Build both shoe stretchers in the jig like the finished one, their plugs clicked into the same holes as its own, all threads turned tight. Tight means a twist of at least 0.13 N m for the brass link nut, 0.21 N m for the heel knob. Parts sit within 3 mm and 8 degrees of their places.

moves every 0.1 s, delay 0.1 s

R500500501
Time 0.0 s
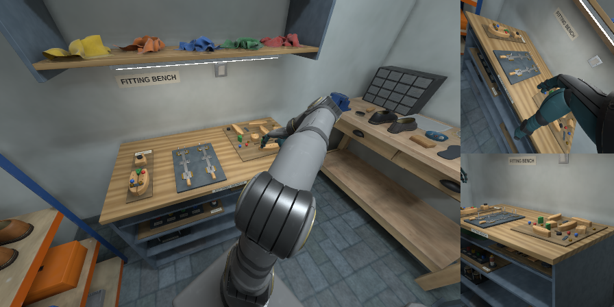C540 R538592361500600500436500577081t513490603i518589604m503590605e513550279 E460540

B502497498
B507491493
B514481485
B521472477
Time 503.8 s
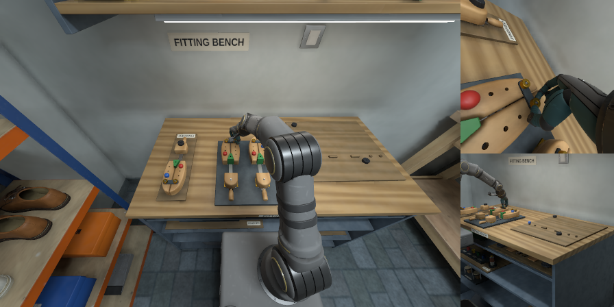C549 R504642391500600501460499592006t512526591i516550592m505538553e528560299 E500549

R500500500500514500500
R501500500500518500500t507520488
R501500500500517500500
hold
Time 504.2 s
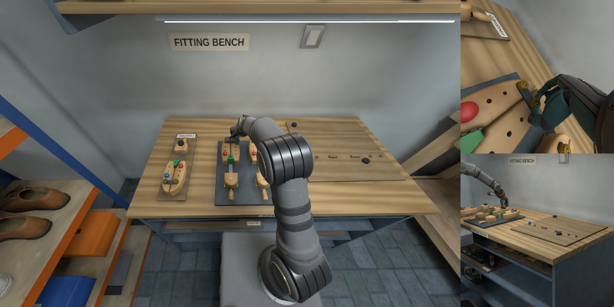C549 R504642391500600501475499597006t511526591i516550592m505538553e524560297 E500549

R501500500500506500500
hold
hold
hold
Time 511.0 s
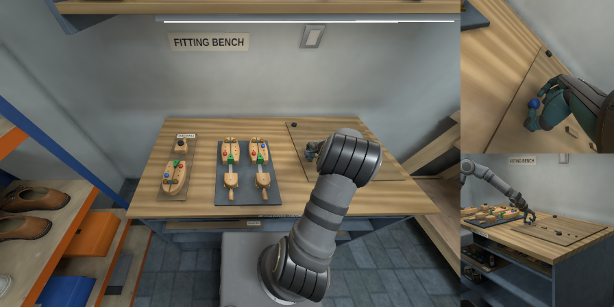C549 R594651375499600500516500599017t514518591i514561591m505536562e554560297 E500549

hold
Rt500503500i500497500
Rt501505500i501495500
R501499500
Ri501495500
Rt500502500i500495500
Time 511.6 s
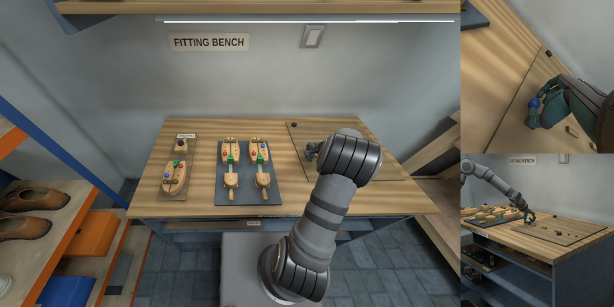C549 R594651375499600500516500599012t514522591i515557591m505536562e554560297 E500549

Ri500495500
Rt500498500i500499500
Rt500501499i500498499m500500499
Rt500504498i501496498m500500497
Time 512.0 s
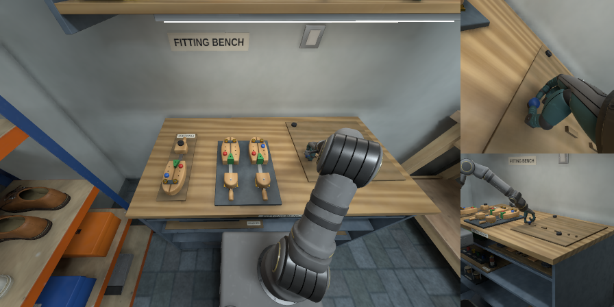C549 R594651375500600500516500599009t514523591i515553592m505536562e554560297 E500549

Rt500507497i501494497
Rm500500497
Rt501507497i501493497m500500497
Rt501507498
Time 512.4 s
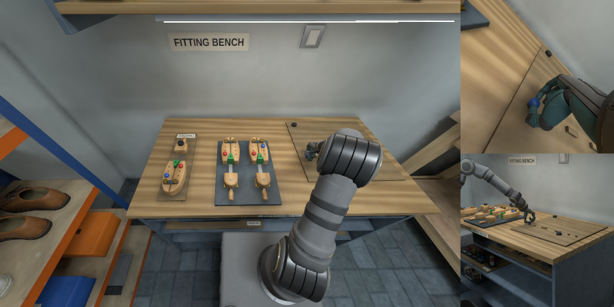C549 R594651375500600500516500599008t514524590i515552591m505536559e554560297 E500549

R500497500m500500497
R500494500
R499489500
R497485501m500500498
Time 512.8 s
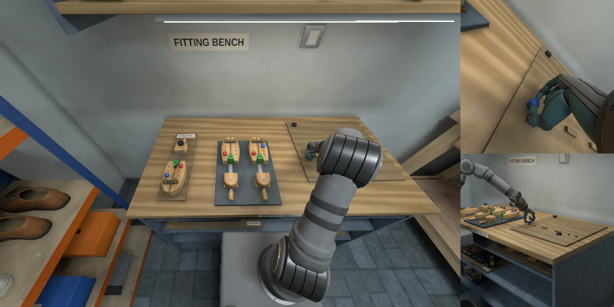C549 R594650375500600500516500599007t514524591i515552591m505536556e554560297 E500549

R488479502498502500500
R475475503497505501500
R456475505495509501500m500501499
R440477506494512501500
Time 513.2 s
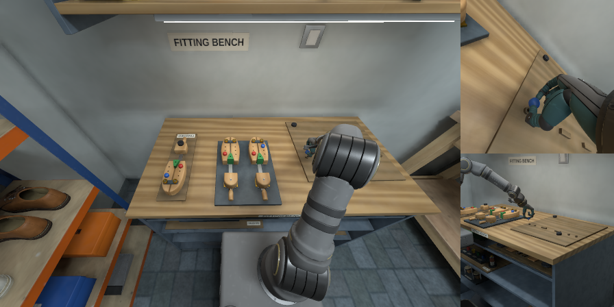C549 R590643375499600499518502598007t514524591i515552591m505536554e549557295 E500549

R429482507494514500500e449493490
R425486507495515499500e446498491
R422491507497515498500
R421493508498516497500
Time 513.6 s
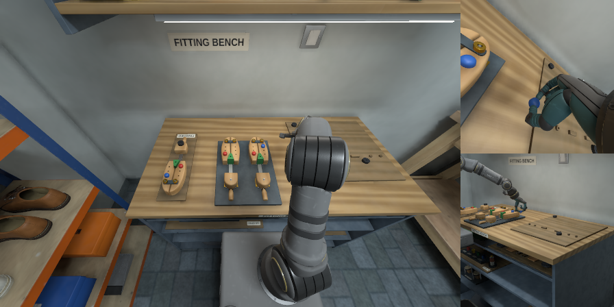C549 R567636377498600492534508594008t514524591i515552591m505537553e532554291 E500549

R421495508500516496500
R421497507501516496500
R421500506503515497500
R423502506505515499500
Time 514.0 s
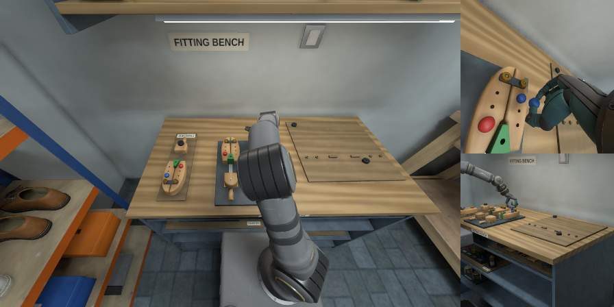C549 R539634380501600491552507585008t514524591i515552591m505537553e512559288 E500549

R431505505506514500500
R441507504506512501500e465528495
R458509503504509501500e475523497
R474509502503505501500e485516499
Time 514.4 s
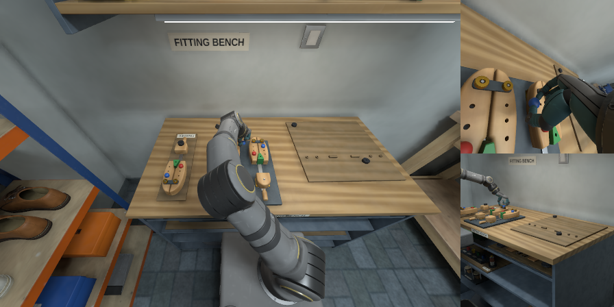C549 R513636382501600497566501575008t514524591i515552591m505537553e496569286 E500549

R489506501e494508500
hold
R500500501500500501500
hold
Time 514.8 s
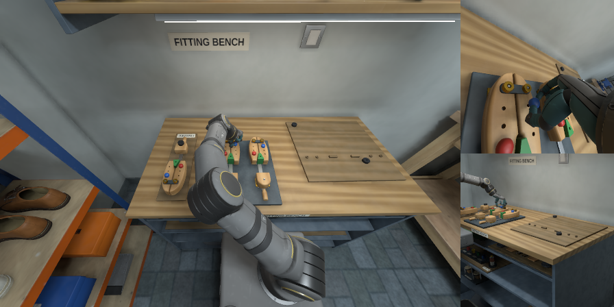C549 R506638382501600500570499572008t514524591i515552591m505537553e492573285 E500549

hold
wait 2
R502499500
hold
R502499500
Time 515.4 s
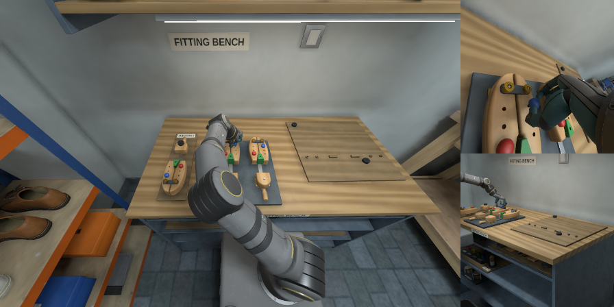C549 R506638383500600500570500572008t514524591i515552591m505537553e492573286 E500549

hold
hold
R502503500500501500500
R502506500
R502507501
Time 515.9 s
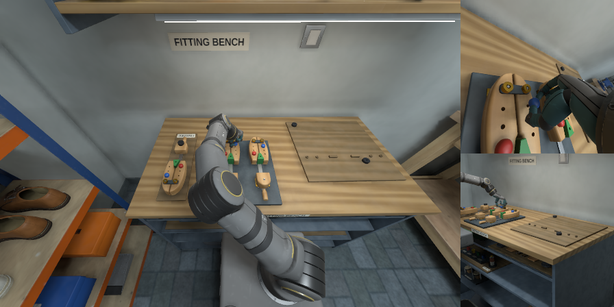C549 R506638383500600500570500572008t514524591i515552591m505537553e492573286 E500549

R501505501
R501503500
hold
hold
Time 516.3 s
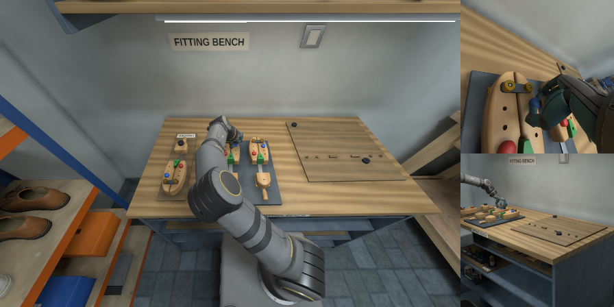C549 R506640383500600500570500571008t514524591i515552591m505537553e492574286 E500549

R502500500
R502500501
R501501501
hold
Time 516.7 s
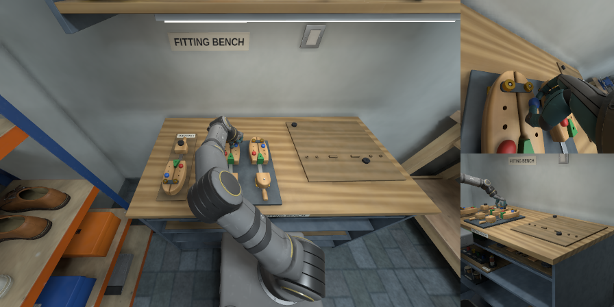C549 R507641383500600500570500571008t515524591i515552591m505537553e492574286 E500549

R499501500
Rt501505498i501495499m500501499
R501501500t500503498i500497499
Rm500500501
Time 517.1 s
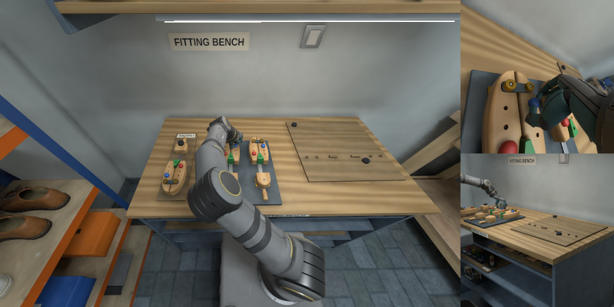C549 R506641383500600500570500571008t514524591i515551592m505538553e492574286 E500549

Rm500499502
hold
hold
Rm500500501
